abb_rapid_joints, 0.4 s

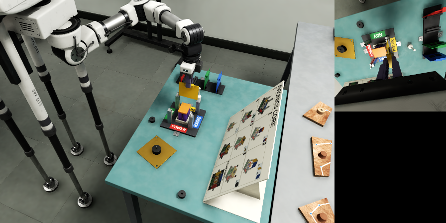R joints -68 96 80 108 81 97 140, 698 111 172, 0 0 -100, 2 100 0, 11. Torso joints 619. Base. Camera 915 -693 884, -25 64 -73, 93 36 -1
MoveAbsJ [-68.0,96.3,80.3,108.0,81.0,97.2,139.9], vmax, fine, tool0;
g_MoveTo 10.8;
Set_torso [618.9];
Set_base [0.0,0.0,0.0];

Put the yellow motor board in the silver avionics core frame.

MoveAbsJ [-68.1,95.8,81.0,108.2,81.7,96.7,139.8], vmax, fine, tool0;
g_MoveTo 0.0;
